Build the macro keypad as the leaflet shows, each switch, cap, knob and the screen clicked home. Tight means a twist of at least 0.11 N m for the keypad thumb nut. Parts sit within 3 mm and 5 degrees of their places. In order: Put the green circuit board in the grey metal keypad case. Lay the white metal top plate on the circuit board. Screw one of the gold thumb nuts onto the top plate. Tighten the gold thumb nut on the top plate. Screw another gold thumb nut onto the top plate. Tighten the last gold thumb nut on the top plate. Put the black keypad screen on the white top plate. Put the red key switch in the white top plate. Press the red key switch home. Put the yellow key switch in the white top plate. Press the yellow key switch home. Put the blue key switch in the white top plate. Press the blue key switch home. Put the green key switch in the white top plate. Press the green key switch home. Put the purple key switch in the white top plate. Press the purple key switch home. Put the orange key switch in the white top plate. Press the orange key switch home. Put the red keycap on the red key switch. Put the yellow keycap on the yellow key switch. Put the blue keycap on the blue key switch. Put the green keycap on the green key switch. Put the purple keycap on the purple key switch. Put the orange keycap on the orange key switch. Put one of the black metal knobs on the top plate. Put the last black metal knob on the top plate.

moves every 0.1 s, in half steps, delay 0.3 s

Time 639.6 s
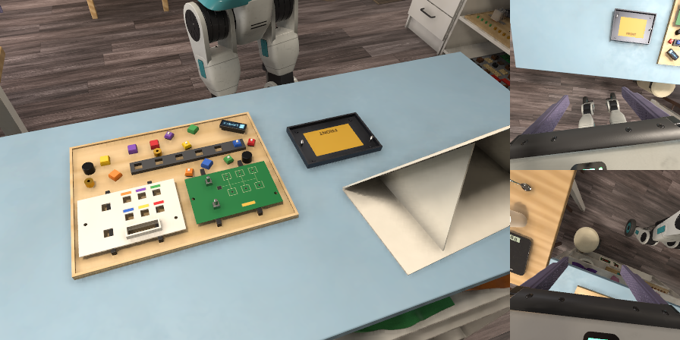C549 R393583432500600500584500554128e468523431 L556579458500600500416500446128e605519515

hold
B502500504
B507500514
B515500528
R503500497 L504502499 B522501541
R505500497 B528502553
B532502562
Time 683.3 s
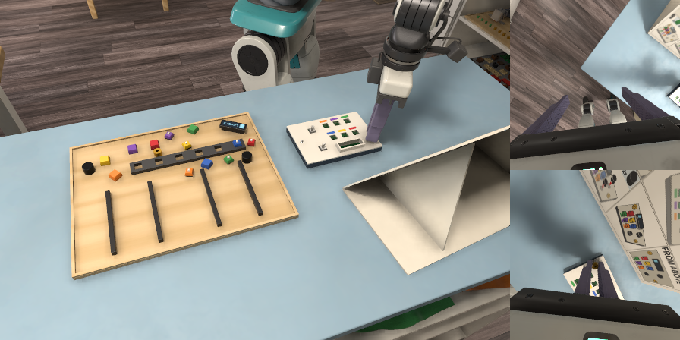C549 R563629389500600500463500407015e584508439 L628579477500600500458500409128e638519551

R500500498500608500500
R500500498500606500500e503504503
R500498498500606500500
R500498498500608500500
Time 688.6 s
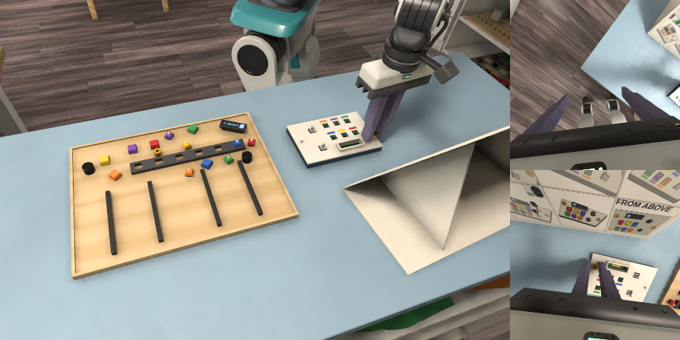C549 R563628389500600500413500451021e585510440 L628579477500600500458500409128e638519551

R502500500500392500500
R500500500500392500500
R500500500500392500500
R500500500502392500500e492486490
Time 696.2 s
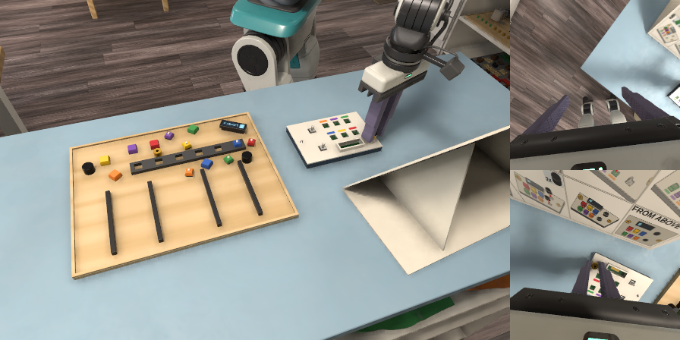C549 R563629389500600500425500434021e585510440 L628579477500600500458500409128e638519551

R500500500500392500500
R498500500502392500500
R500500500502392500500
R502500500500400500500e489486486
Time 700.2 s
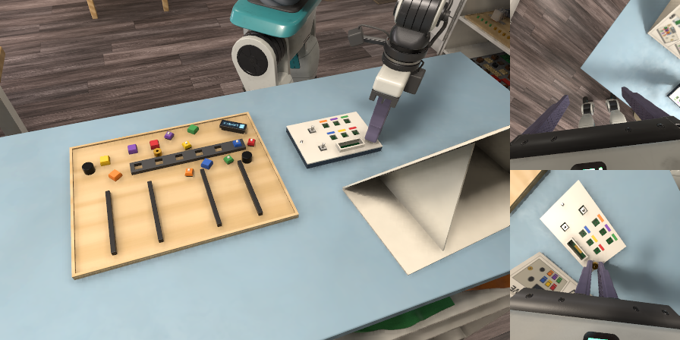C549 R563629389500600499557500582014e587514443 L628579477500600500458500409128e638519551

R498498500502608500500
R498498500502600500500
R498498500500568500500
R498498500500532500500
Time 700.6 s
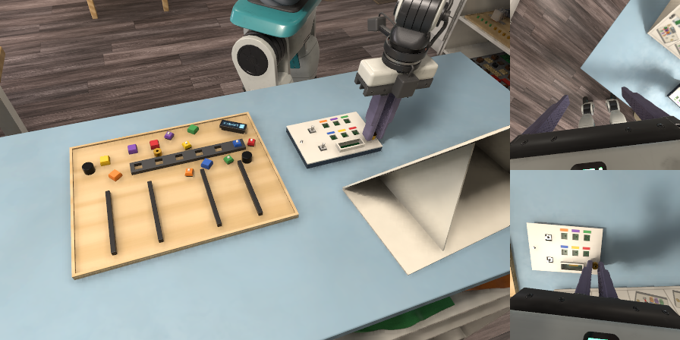C549 R563629389500600499599500514014e587515443 L628579477500600500458500409128e638519551

hold
hold
R500498500500500500510
R500498500500500500507
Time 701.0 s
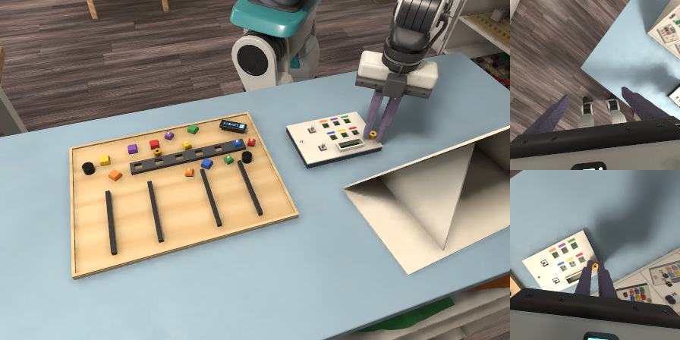C549 R563629389500600500596500472014e588515443 L628579477500600500458500409128e638519551

hold
hold
R500500502500492500500e497492497
R500502502500454500500
R500500500500414500500
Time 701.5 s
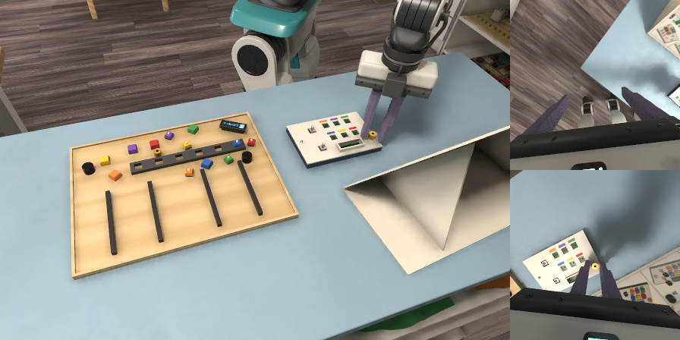C549 R563628389500600500596500471024e588515443 L628579477500600500458500409128e638519551

R500500500500396500500
R500500500500392500500
R500500500500390500500e500496500
R500500500500390500500
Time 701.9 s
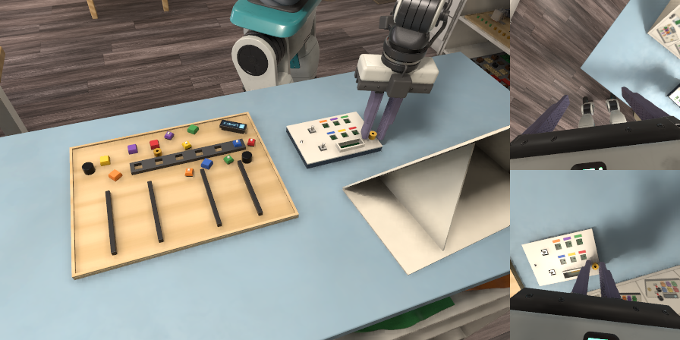C549 R563628389500600500600500505021e587514443 L628579477500600500458500409128e638519551

R500500500500392500500e497494497
R500500500500392500500
R500500500500392500500
R500500500500392500500
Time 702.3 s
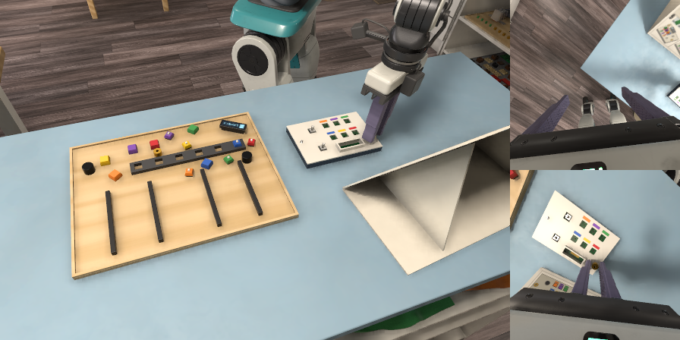C549 R563628389500600500564500577021e587514443 L628579477500600500458500409128e638519551

R500500500498392500500e497494497
R500500500498392500500
R500500500500392500500
R500500500500392500500
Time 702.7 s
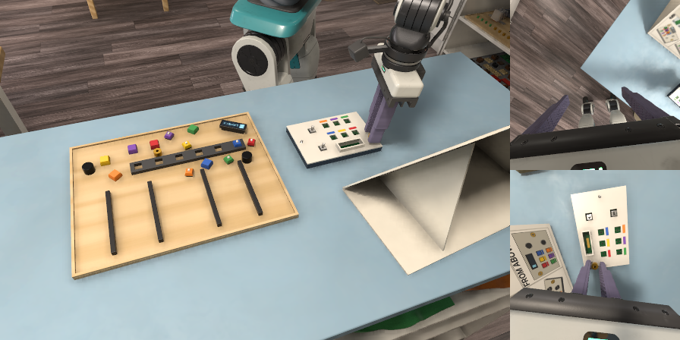C549 R563628389500600500487500599021e587514442 L628579477500600500458500409128e638519551

R500500500500392500500e497492495
R500500500500392500500
R500500498500392500500
R500500500500392500500
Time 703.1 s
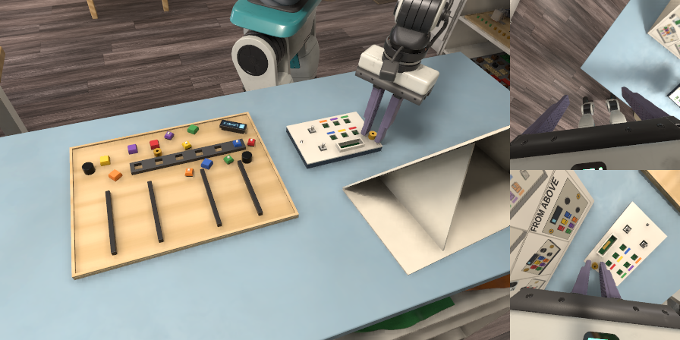C549 R563628389500600500419500558021e586513442 L628579477500600500458500409128e638519551

R500500500500392500500e494490493
R500500500500392500500
R500500500500392500500
R500500500500392500500
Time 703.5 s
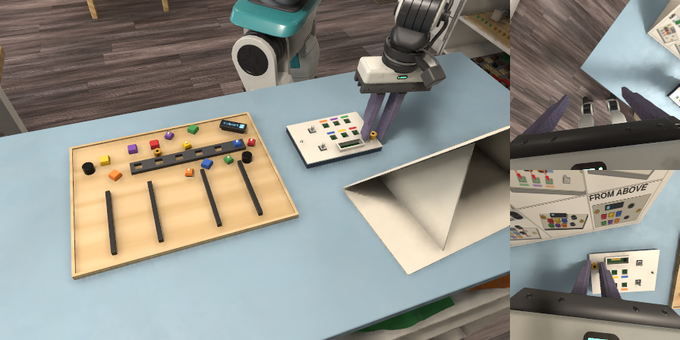C549 R563629389500600500402500480021e586511441 L628579477500600500458500409128e638519551

R500500500502392500500
R500500500502392500500
R500500500500392500500e494486493
R500500500500392500500
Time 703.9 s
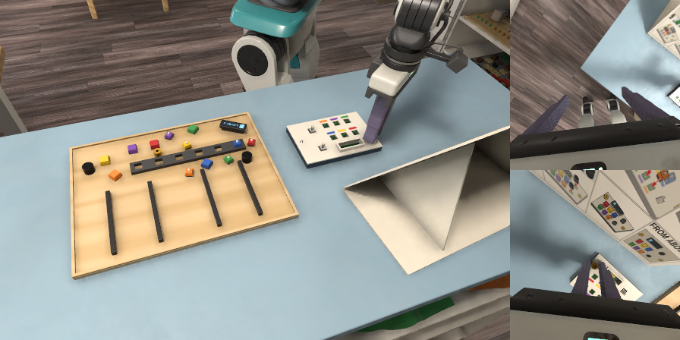C549 R563629389500600499448499415021e585510440 L628579477500600500458500409128e638519551

R500500500500392500500
R500500500500398500500
R500498502500438500500
R500500500500478500500
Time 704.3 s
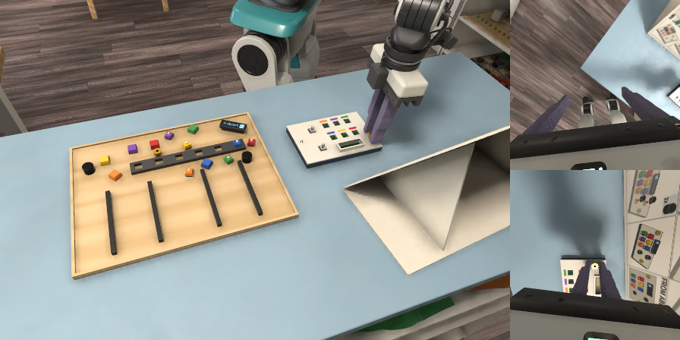C549 R563628389500600500527500404021e584508438 L628579477500600500458500409128e638519551

R500500500
R500500500500500500479
hold
hold
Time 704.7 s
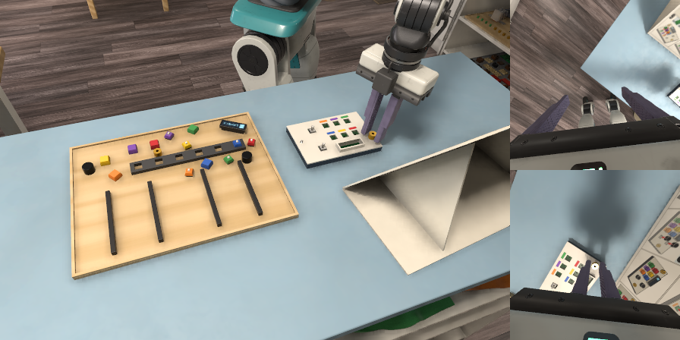C549 R563628389500600500569500428021e583506437 L628579477500600500458500409128e638519551

hold
hold
hold
R500500500500508500500
R500500500500546500500
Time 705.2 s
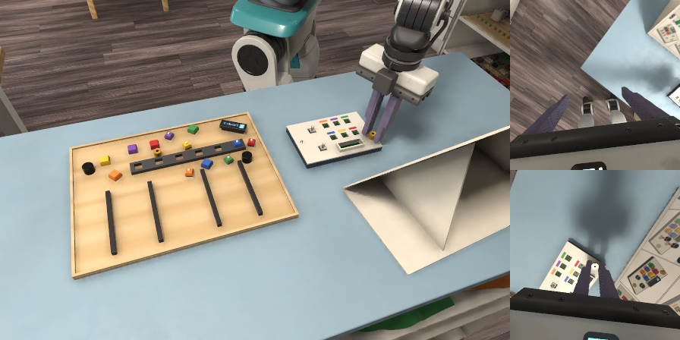C549 R563628389500600500569500428015e583506437 L628579477500600500458500409128e638519551

R500500500500586500500
R500500500500604500500
R500500500500606500500
R500500500500608500500e502506502
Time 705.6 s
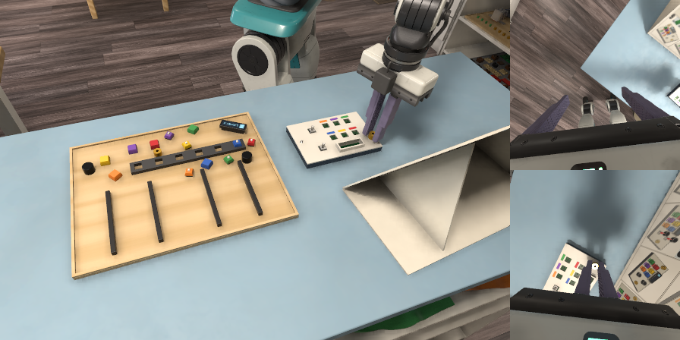C549 R563628389500600500558500418015e583507438 L628579477500600500458500409128e638519551

R500500500500608500500
R500500500500608500500
R500500500500608500500
R500500500500608500500
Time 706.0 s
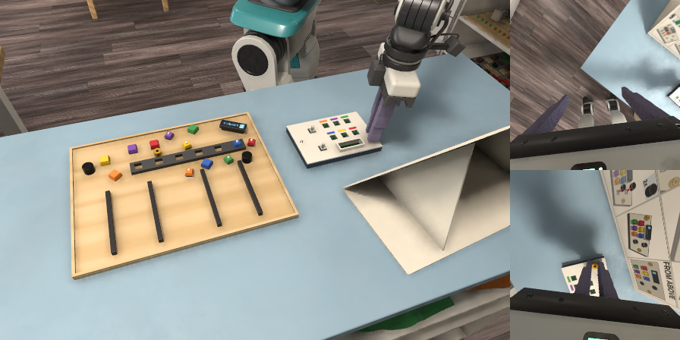C549 R563628389500600500482500402015e585509439 L628579477500600500458500409128e638519551

R500500500500606500500
R500500500500606500500
R500500500500608500500e500502500
R500500500500608500500
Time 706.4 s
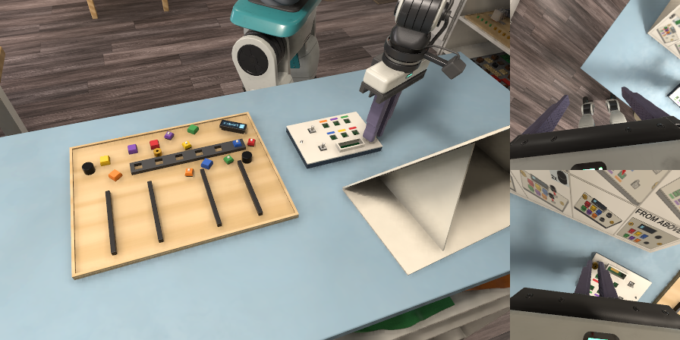C549 R563628389500600500416500446015e586511441 L628579477500600500458500409128e638519551

R500500500500608500500
R500500500500608500500
R500500500500608500500
R500500500500606500500e500502500
